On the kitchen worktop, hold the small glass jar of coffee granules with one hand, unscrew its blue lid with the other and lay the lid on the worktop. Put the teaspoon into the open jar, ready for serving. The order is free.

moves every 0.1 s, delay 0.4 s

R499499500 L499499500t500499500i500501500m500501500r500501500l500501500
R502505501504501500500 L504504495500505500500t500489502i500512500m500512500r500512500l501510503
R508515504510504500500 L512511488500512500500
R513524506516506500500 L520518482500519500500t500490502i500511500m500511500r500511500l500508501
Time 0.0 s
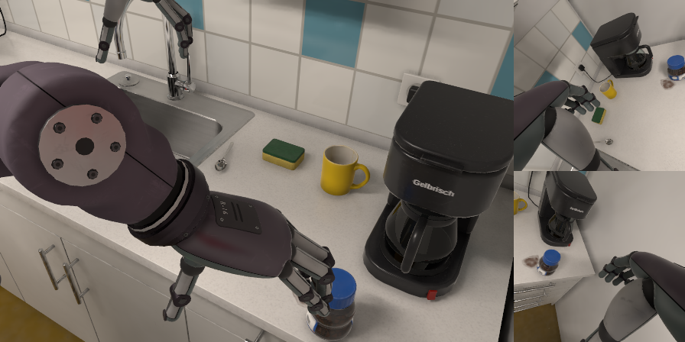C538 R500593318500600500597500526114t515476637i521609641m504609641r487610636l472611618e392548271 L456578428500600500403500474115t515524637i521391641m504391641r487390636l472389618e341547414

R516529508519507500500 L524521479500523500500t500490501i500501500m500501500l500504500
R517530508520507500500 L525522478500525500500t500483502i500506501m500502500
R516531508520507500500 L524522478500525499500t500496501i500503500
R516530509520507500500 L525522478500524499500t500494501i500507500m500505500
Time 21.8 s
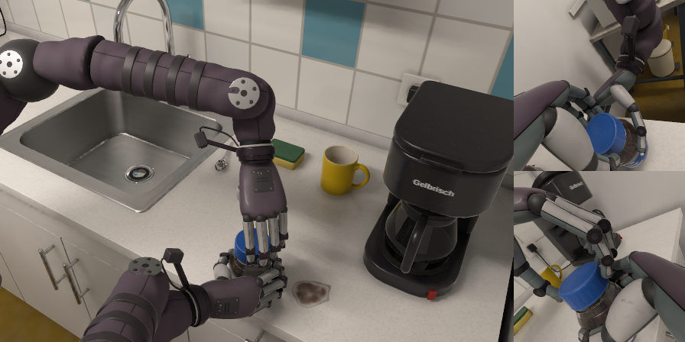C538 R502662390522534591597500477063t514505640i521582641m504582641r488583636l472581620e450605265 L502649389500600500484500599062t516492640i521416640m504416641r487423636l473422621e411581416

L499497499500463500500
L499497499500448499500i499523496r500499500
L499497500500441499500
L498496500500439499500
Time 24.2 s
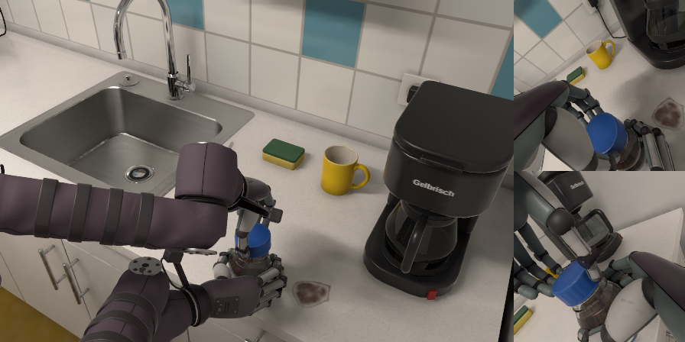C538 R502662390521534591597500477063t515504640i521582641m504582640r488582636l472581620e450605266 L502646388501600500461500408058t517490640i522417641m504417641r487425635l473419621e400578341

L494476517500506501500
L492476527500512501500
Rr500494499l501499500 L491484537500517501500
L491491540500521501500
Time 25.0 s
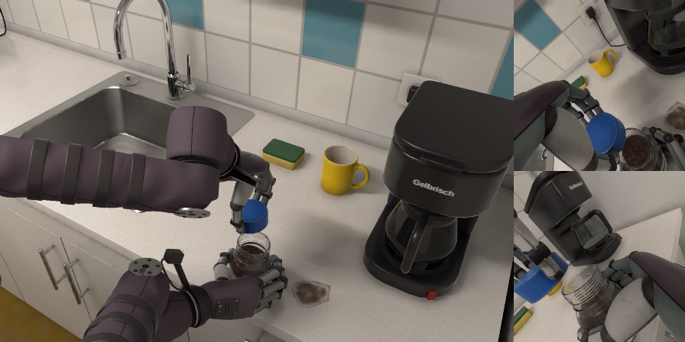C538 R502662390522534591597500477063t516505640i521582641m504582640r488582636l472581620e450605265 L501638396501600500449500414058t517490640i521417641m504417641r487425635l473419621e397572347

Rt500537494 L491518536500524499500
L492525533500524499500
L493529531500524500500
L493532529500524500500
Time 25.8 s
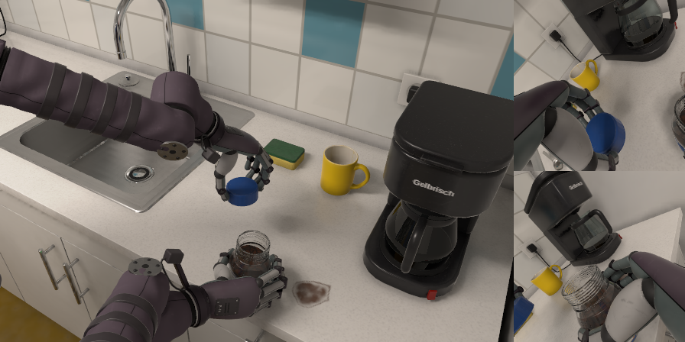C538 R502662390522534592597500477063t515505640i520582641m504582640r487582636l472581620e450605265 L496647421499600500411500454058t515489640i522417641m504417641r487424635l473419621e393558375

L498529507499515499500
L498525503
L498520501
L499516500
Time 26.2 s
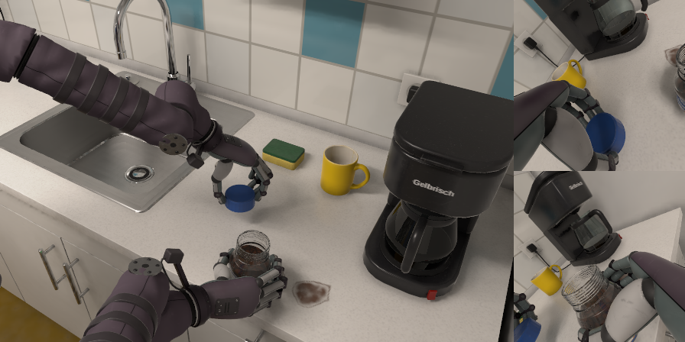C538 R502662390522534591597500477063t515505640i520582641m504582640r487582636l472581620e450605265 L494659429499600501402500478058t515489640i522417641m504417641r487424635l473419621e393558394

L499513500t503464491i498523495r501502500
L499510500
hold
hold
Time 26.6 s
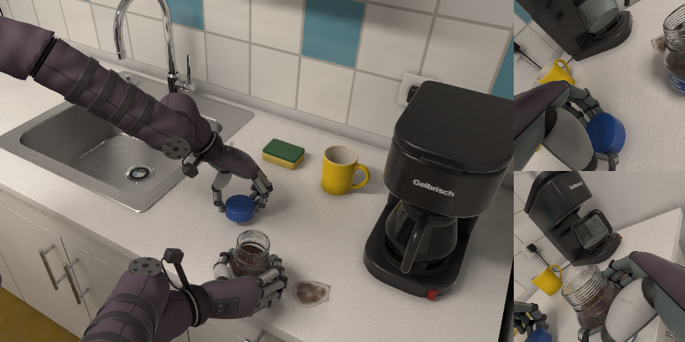C538 R502662390522534591597500477063t515505640i520582641m504582640r487582636l472581620e450605265 L494668430500600500401500488058t515489640i522417641m504417641r487424635l473419621e395561404

hold
R499499500t500528497i499484497m501492499r500495499 Lt501473495i499518497m500510498r500501500
Rt500510500i500494500m500497500r500498500 L499500500t500491499i500506499m500503499r500501500
Rt500499500i500501500m500501500r500501500l500501500 Lt500501500i500499500m500499500r500499500l500499500
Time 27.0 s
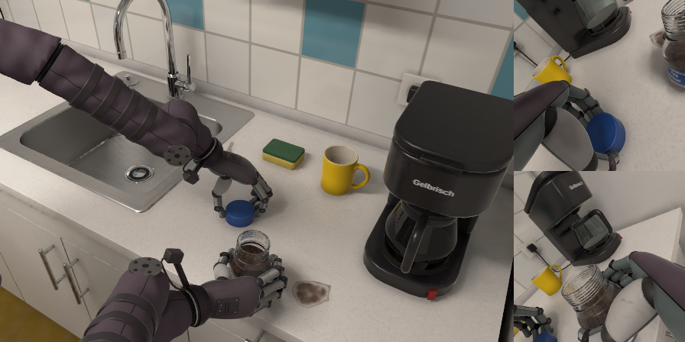C538 R502662390522534591597500477063t515505640i520582641m504582640r487582636l472581620e450605265 L494671430500600500401500488058t516489640i521417641m504417641r488424636l473419621e397562404

Rt500497500i500503500m500503500r500503500l500504500 Lt500503500i500497500m500497500r500496500l500496500
Rt501496500i500505500m500505500r500505500l500505500 Lt500504500i500495500m500495500r500494500l500494500
Rt501483499i500517499m500517499r500516500l500518500 Lt500516500i500489500m500489500r500486500l500491500
Rt501480499i500514500m500514500l500514501 Li500492500m500493500l500492500
Rt500487500i500509500 Lt500510500i500499500m500499500l500493500
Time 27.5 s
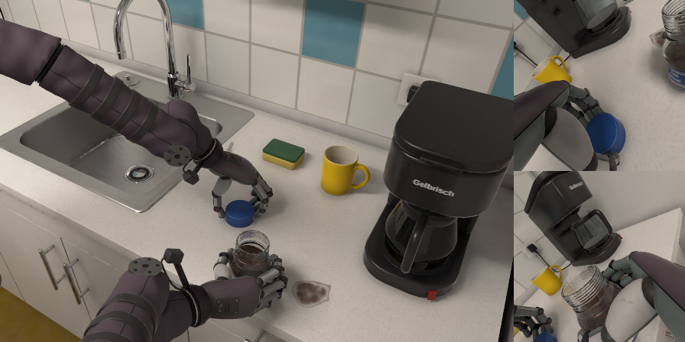C538 R502662390522534591597500477066t515502640i521583641m503583641r487583636l472581620e450605265 L494671430500600500401500488061t516491640i521416641m504416641r488424636l473419621e397562404

Rt500498500l500504500
hold
R498499498 L499498499
R496496490l500501500 L499494499
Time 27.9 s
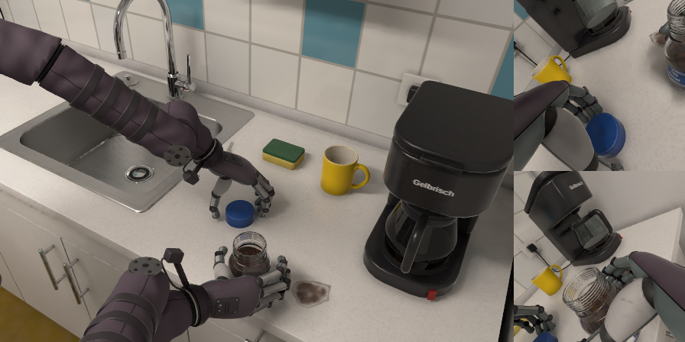C538 R502662390522534592597500477102t515482639i521599641m503599640r487599636l472599621e450605265 L494671430500600500401500488086t516507640i521406641m504407641r488410636l473408621e397562405

R494491479 L499490499
R491486465 L499485500
R489482455 L499482500
R488479448 L499480500
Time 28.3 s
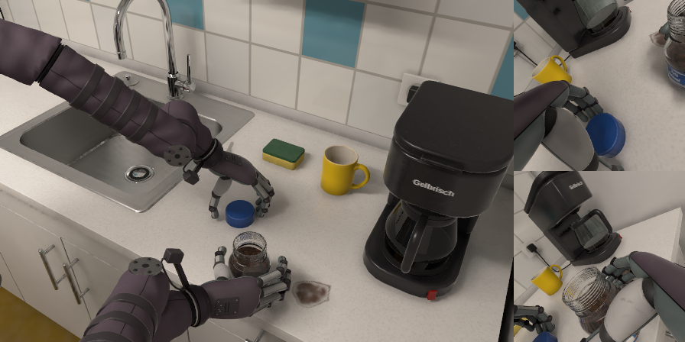C538 R502662390522534591597500477099t516485640i521599641m503599640r487599636l472601621e450605265 L494671430500600500401500488082t516506640i521409641m504409641r488409636l473406621e397562405

R488476446e462470458 L498478500
R491474444e457469460 L499475500
R494472444e453468463 L499473500
R498470445 L499473500
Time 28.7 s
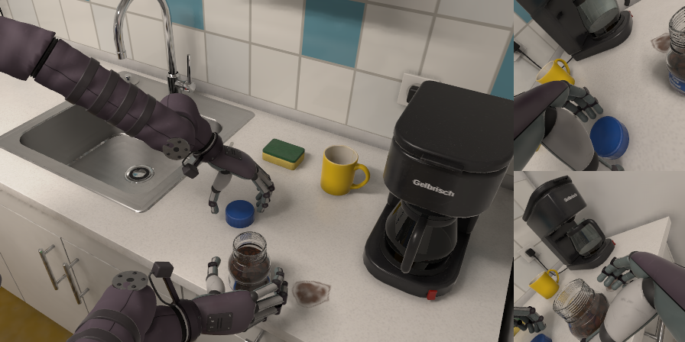C538 R499658379522534591597500476099t516485640i521599641m503599640r487599636l472602621e445600258 L494666430500600500401500488082t516506640i521409641m504409641r488409636l473406621e395561404

R500469446 L499473500
R501469448 L499475500
R501471452 L499478500
R500480466 L499484500
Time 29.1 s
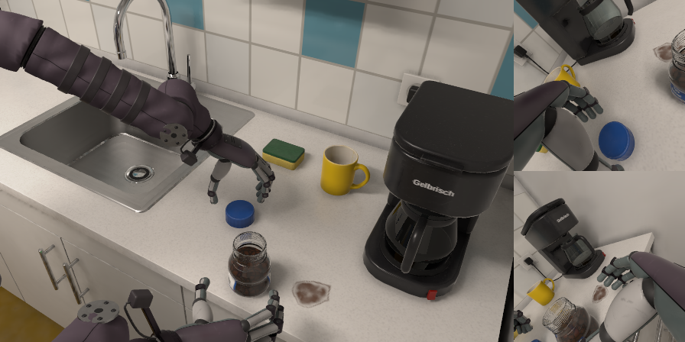C538 R497649360522534591597500476099t515485640i521599641m503599640r487599636l472602621e431589244 L494658430500600500401500488082t516506640i521409641m504409641r488409636l473406621e392559404

R499489482
hold
hold
hold
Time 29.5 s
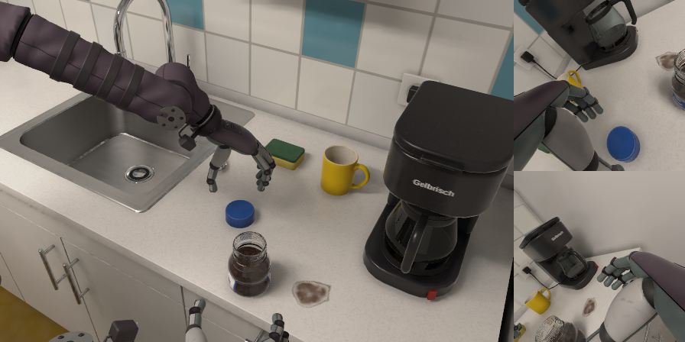C538 R498640343522534591597500477099t516485640i521599641m503599640r487599636l472602621e414579236 L494651430500600500401500488082t516506640i521409641m504409641r488409636l473406621e388556404

hold
Lt499501500i499499500m500501499
Lt499505500i498495500m500514497r500508499l500502500
Lt499511500i496488501m501541477r500531489l498521499
Lt500513499i495484500m502549459r502552464l500552483
Lt501513497i496487499m503539451r504548442l504559457
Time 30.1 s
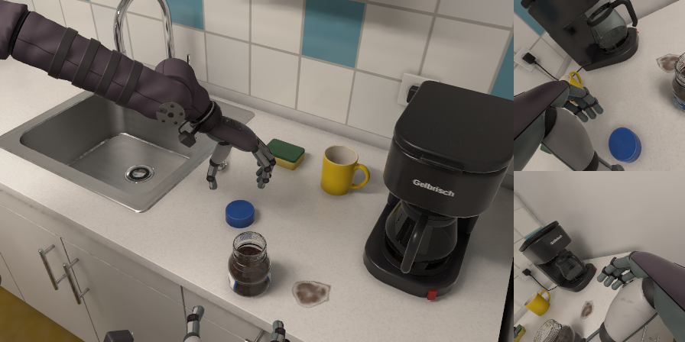C538 R498638340522534592597500477099t516485640i521599641m503599640r487599636l472602621e410577234 L494650430500600500401500488082t516506640i521409641m504409641r488409636l473406621e388556404

Lm502516467r503527453l507538446
Lm501505484l505512463
Lm500501492r500501492
Lm500500494r500499494l500499494
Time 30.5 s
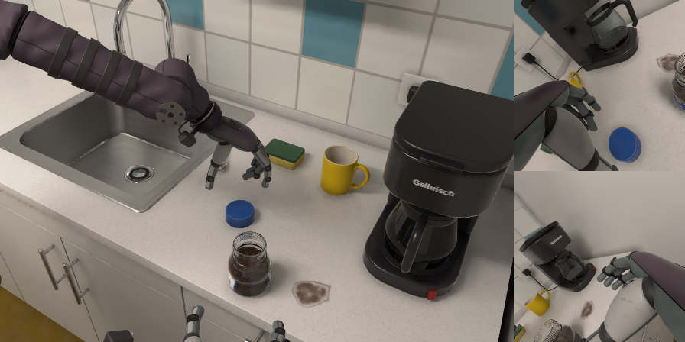C538 R498638340522534592597500477099t516485640i521599641m503599640r487599636l472602621e410577234 L494650430500600500401500488079t514517640i517398642m505449619r488442623l471431619e388556404

L498500509500501500500t500490502i500513500r500499495
L496501524500502500500t500489502
L495502541500504500500t500486502i500513500
L494505552500506500500t500489501i500513500
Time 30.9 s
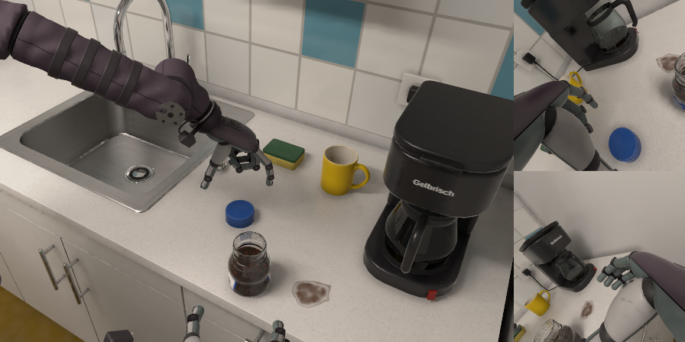C538 R498638340522534592597500477099t516485640i521599641m503599640r487599636l472602621e410577234 L494650430500600500401500488082t515525637i515391640m507465584r491469575l478469567e388556404

L494507557500507499500i500513497
L493510559500508499500i500513492
L493511559500508499500t500495498i500514483
L493512559500508500500t500492496i500512486
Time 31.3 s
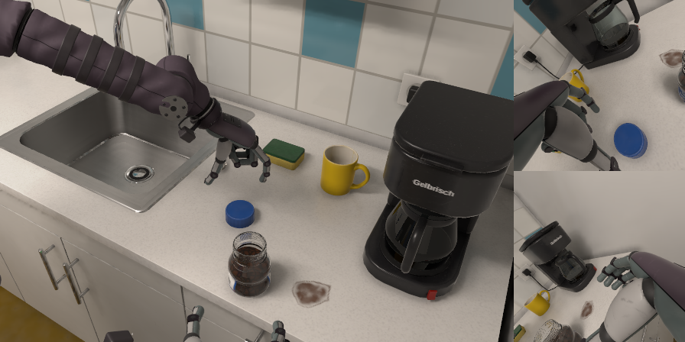C538 R498638340522534592597500477099t516485640i521599641m503599640r487599636l472602621e410577234 L493650436500600500400500490066t515515639i515404640m507465580r491468571l477468563e388557408

L493513558500508500500t500489490i500504492
L493514558500508500500t499489485i499503498
L493514558499508499500t499490485
L493515558499508499500t499494497i500502498m500500499r500500499
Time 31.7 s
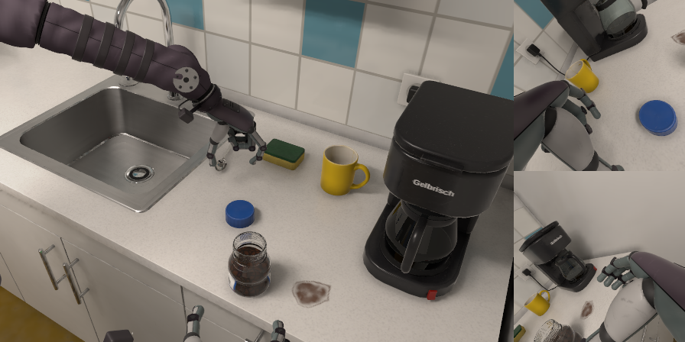C538 R498638340522534591597500477099t516485640i521599641m503599640r487599636l472602621e410577234 L492653455500600500400500499048t515506640i515422631m507465580r491468570l477468563e388563422

L493515555500507499500t501491501i502510496m500500497r500500497l500500498
L493517550500507500500t500497498i501503499m500500499r500500499l501500500
L494516543500505500500t500492495i501507499m500500497r500500498l500499498
L495517536500504500500t500489494i501508497m500500496r500500496l500499497
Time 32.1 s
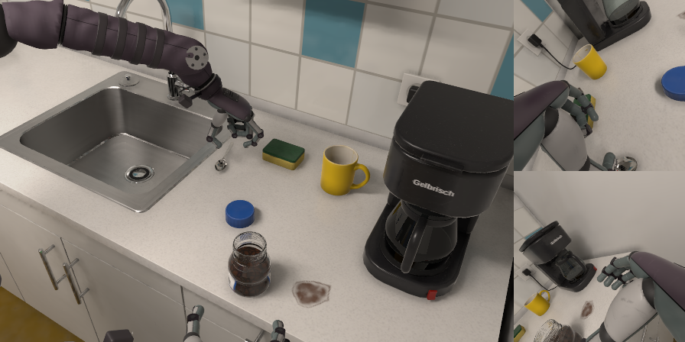C538 R498638341522534591597500477099t516485640i521599641m503599640r487599636l472602621e410577234 L490658474500600500400500508030t515491626i515429623m507465580r491468570l477468563e390573434

L496513525t500502499i499495502m500500502r500500502l500500501
L498508514
Lm500500504r500500504
hold
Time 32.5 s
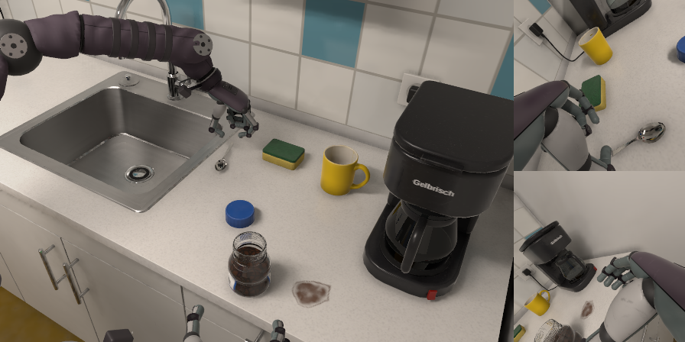C538 R498638341522534591597500477099t516485640i521599641m503599640r487599636l472602621e410577234 L488663491500600500401500516020t515484623i516435621m507465578r491468569l478468562e393585444

hold
L499499499
L499500499t500495500i500505500
L498506500500501500500
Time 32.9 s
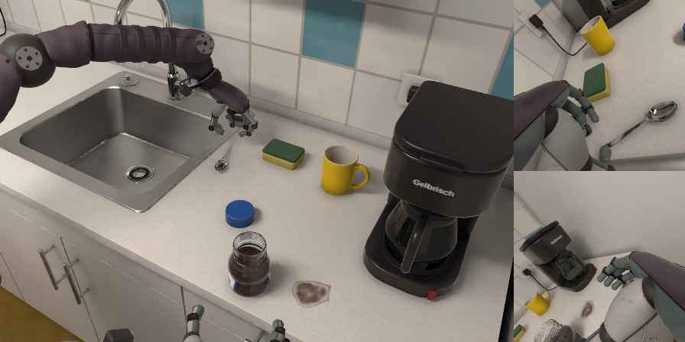C538 R498638341522534591597500477099t516485640i521599641m503599640r487599636l472602621e410577234 L487667498500600500402500518023t515485622i515430623m507465580r491468570l478468563e395592447

L498513502500502500500t500495500i500505500
L497518503500503500500i500505500
L498519502500503500500
L498516501i500503500
L499514499t500502499i500502499
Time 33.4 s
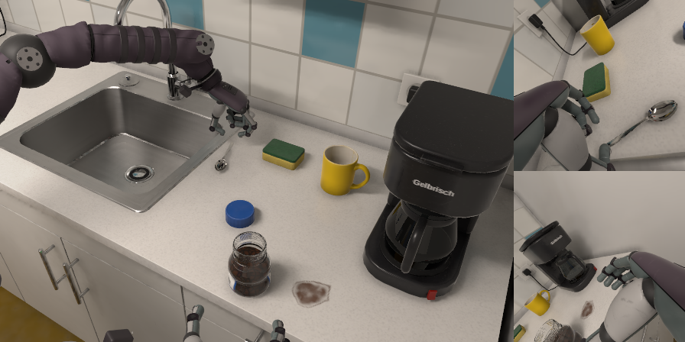C538 R498638341522534591597500477099t516485640i521599641m503599640r487599636l472602621e410577234 L487668498500600500402500519018t515482622i515434623m507465580r491468570l478468563e395592447

L499511500t500496499i501507497m500500497r500500497l500500498
L499509500t500499499i500502499m500499500r500500499l500501500
Lt501495499i501504498m500500498r500500498l500500498
Lt500499501i499496502m500500502r500500502l500500501
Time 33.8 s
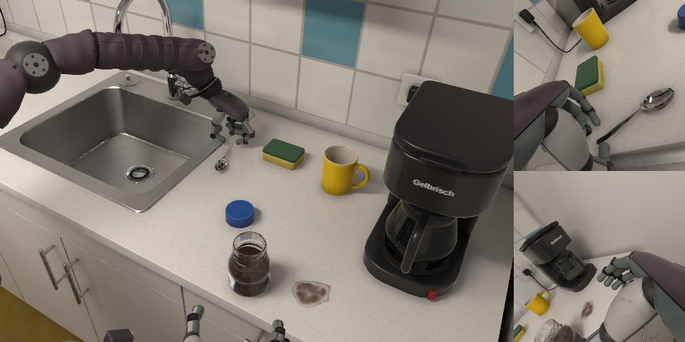C538 R498638341522534591597500477099t516485640i521599641m503599640r487599636l472602621e410577234 L487674498500600500402500522014t515480622i516438623m507465580r491468570l478468563e395596449

L499502499t500499501
hold
Lt500501501i500499500
hold
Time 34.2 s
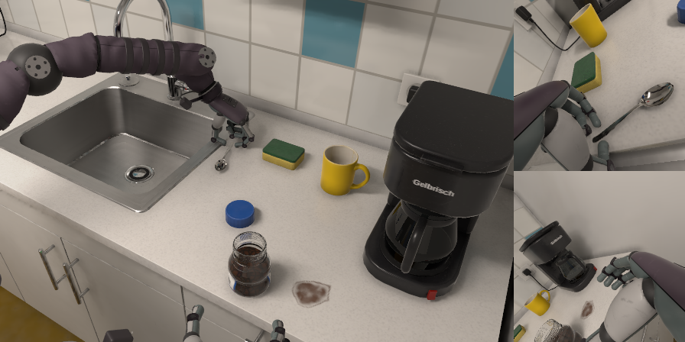C538 R498638341522534591597500477099t516485640i521599641m503599640r487599636l472602621e410577234 L487677499500600500402500522010t516478620i516442621m507465578r491468568l478469561e396598449

Lt501496501i501505500
hold
Lt501496500
Lt500498500i500505500
Lt500498500i500505500
Lt499503500i500505500
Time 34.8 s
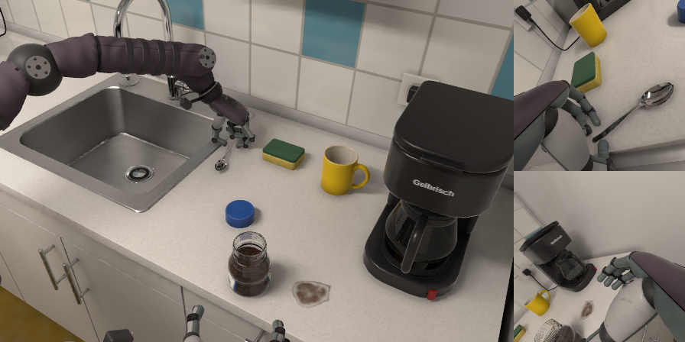C538 R498638341522534591597500477099t516485640i521599641m503599640r487599636l472602621e410577234 L487677499500600500402500522010t516477621i516439623m507465580r491468570l478468563e396598449

Li501505500
Lt500504500i501505500
Li500505500
Li500504500
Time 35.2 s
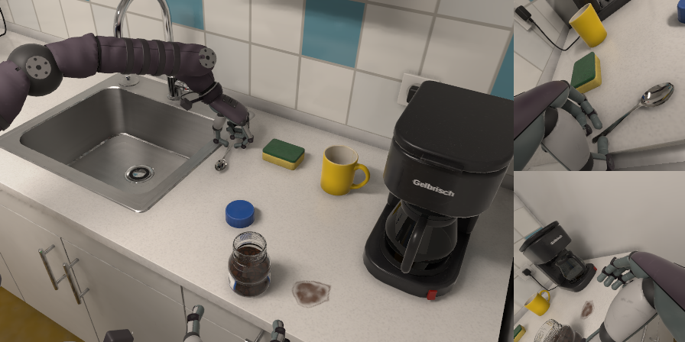C538 R498638341522534591597500477099t516485640i521599641m503599640r487599636l472602621e410577234 L487677498500600500402500522002t516472622i517446623m507465580r491468570l478468563e396598449

Lt500498500i500501499r500500499
Lt500495499i500503498m500500497r500500497l500500498
Lt501494499i501504498m500500496r500500496l500500497
Lt501495499i501504498m500500496r500500496
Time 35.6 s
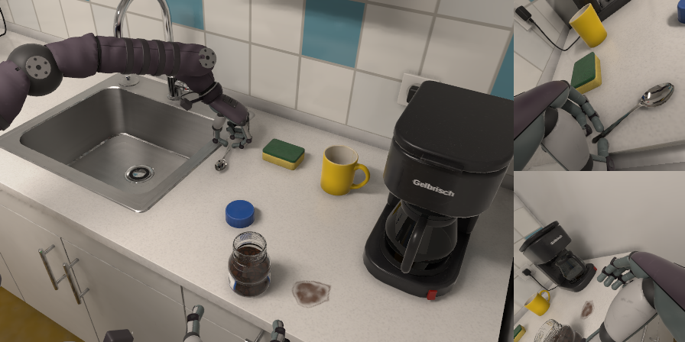C538 R498638341522534591597500477099t516485640i521599641m503599640r487599636l472602621e410577234 L487677498500600500402500522002t516475621i518451622m507465580r491468570l478468563e396598449

Li501505498m500500496r500499496l500500497
Lm500500496r500499496l500499497
Lt499499499i500504499m500500496l500499497
Lm500500496r500499497l500499497
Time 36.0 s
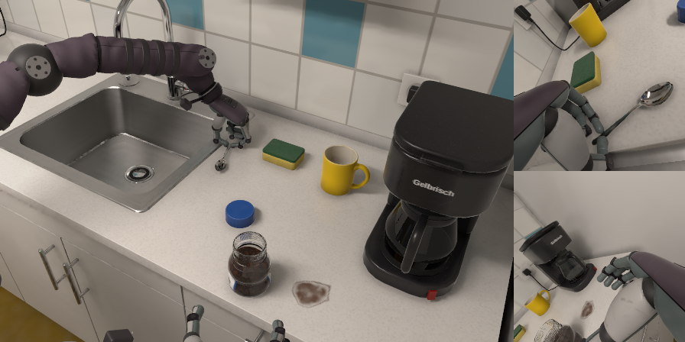C538 R498638341522534591597500477099t516485640i521599641m503599640r487599636l472602621e410577234 L487677499500600500402500522000t516472621i518452622m507465576r491468567l478468560e396598449

hold
Li501504498m500499499l499499499
hold
hold
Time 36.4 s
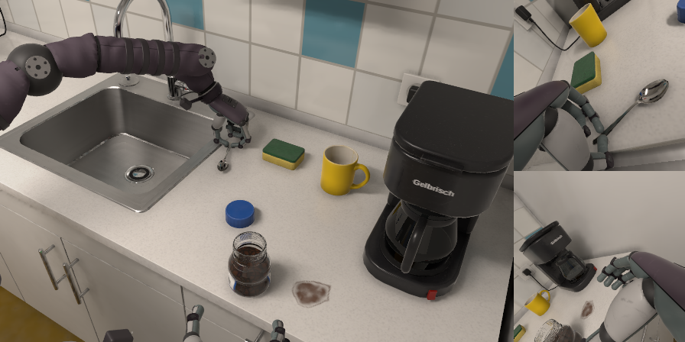C538 R498638341522534591597500477099t516485640i521599641m503599640r487599636l472602621e410577234 L487677499500600500402500522000t517471622i518452622m507465572r491467563l478467557e396598449

L498497499
L498493499
L499488499
L499484500
L499481500t499498499
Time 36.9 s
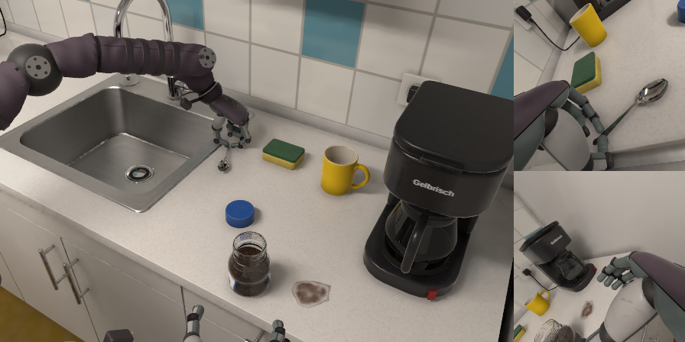C538 R498638341522534591597500477099t516485640i521599641m503599640r487599636l472602621e410577234 L487677499500600500402500522000t517471622i518452622m507464570r491466561l477466555e396598449

L499479500t500496498i501506497
L499476499m500499499r500499499l500499499
L499474499m500499498r500499498l500499498
L499473499
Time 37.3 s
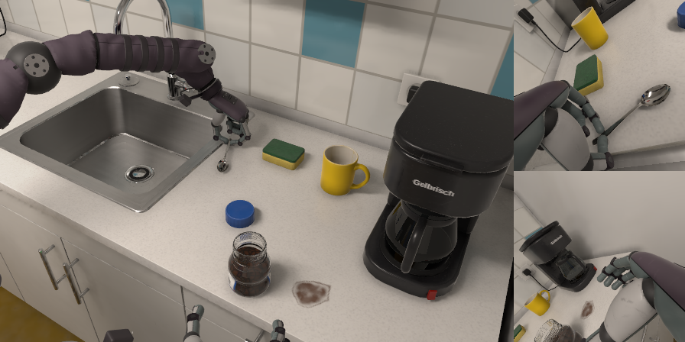C538 R498638341522534591597500477099t516485640i521599641m503599640r487599636l472602621e410577234 L486674498500600500402500522000t517471622i518452623m507464570r491466561l477466555e396597449

L499475499t499496498i501507496m500499498r500499498l500499498
L499483499
hold
L499497499
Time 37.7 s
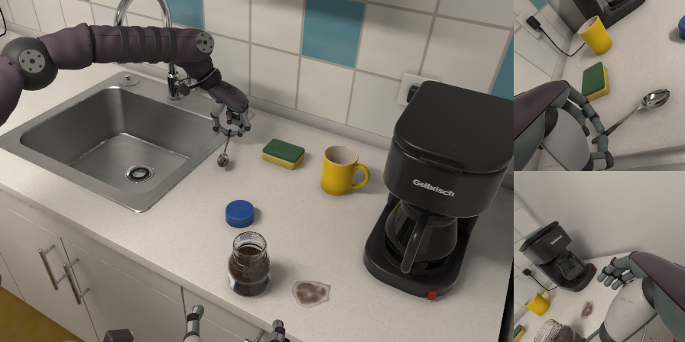C538 R498638341522534591597500477099t516485640i521599641m503599640r487599636l472602621e410577234 L486667499500600500402500522000t517470622i518452623m507463568r491465560l477465554e395594448

hold
hold
Lm500500499
L499497498501500499500
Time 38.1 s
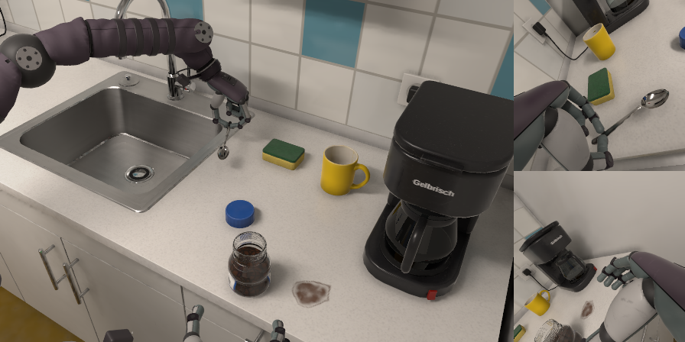C538 R498638341522534591597500477099t516485640i521599641m503599640r487599636l472602621e410577234 L486661498500600500402500522000t517470622i517452623m507462567r491464558l477465552e395592447

L502486488504502498500
L506473476509503496500
L509458463514505494500
L510451454517505492500
L510448450519506491500
L510448448519506491500
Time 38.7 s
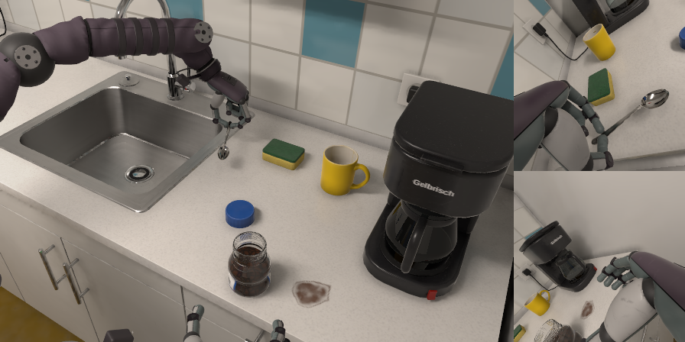C538 R498638341522534591597500477099t516485640i521599641m503599640r487599636l472602621e410577234 L487661498500600501402500522000t517470622i517452623m507462566r491464558l477465552e394591447

L510450446519506492500
L510452444519506492500
L510457440519506492500
L509461439519506492500
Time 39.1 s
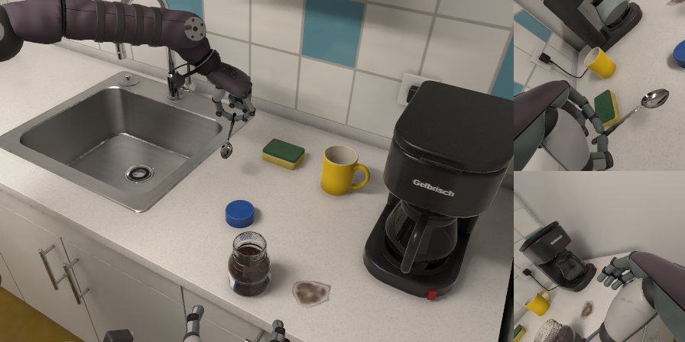C538 R498638341522534592597500477099t516485640i521599641m503599640r487599636l472602621e410577234 L491646486509598518404503528000t517470622i517452623m507462566r491464558l477465552e387573437

L508470443517505492500
L507478450514504493500
L506484455512504494500
L505487457511504495500
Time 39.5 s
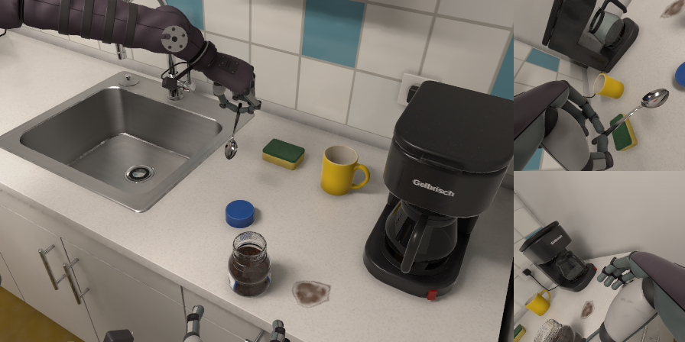C538 R498638341522534592597500477099t515485640i521599641m503599640r487599636l472602621e410577234 L495630469519590538407505535000t517470622i517452623m507462566r491464558l477465552e379559424

L505488458511504495500
L504489458511504495500
L504489456512504495500i502508495
L505488448515504494500
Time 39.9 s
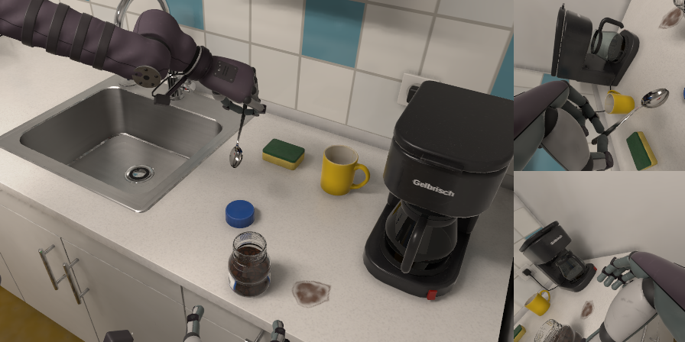C538 R498638340522534592597500477099t516485640i521599641m503599640r487599636l472602621e410577234 L498622452529580552409506541000t517470622i517452623m507462566r491464558l477465552e375551410

L506487439518505492500
L506486431519505491500
L505487429520506491500
L504492432519505491500
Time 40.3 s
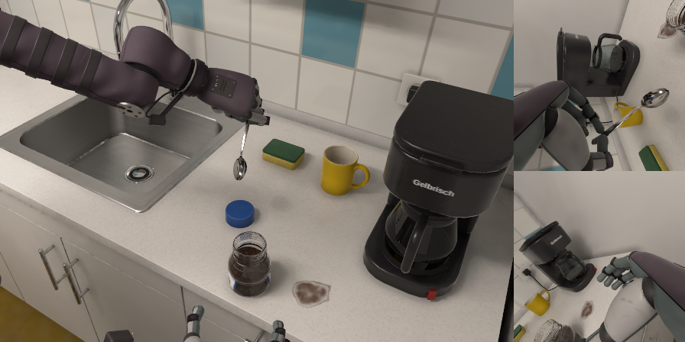C538 R498638340522534592597500477099t516485640i521599641m503599640r487599636l472602621e410577234 L501618438535572560411505546000t517470622i518452623m507462566r491464558l477465552e376548391

L503498437518505492500
L504502446514504493500
L504504458510503496500
L502503475
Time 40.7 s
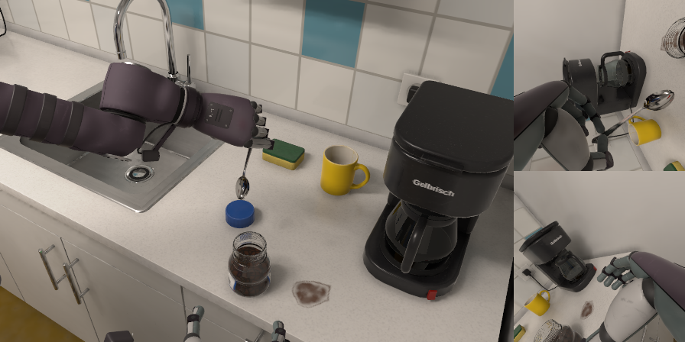C538 R498638340522534592597500477099t516485640i521599641m503599640r487599636l472602621e410577234 L504614418545555570415503552000t517470622i518452623m507462566r491464558l477465552e378555355

hold
L499500497501500499500
hold
hold
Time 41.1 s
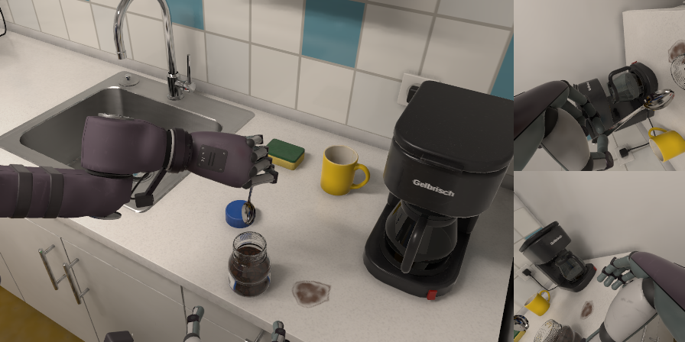C538 R498638340522534592597500477099t516485640i521599641m503599640r487599636l472602621e410577234 L506613399553539576418501557000t517470622i518452623m507462566r491464558l477465552e377571330

hold
hold
hold
hold
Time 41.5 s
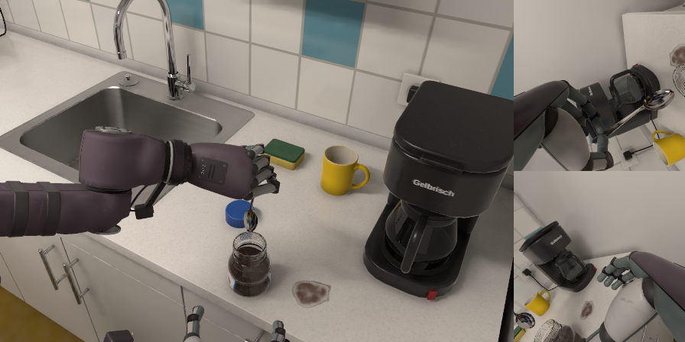C538 R498638340522534592597500477099t516485640i521599641m503599640r487599636l472602621e410577234 L506613396553537576418500557000t517470622i518452623m507462566r491464558l477465552e377574326

L498499502
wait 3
L499501501
L499507499501500500500
L499516498502500499500
L498526495504500499500
L498534495505500498500
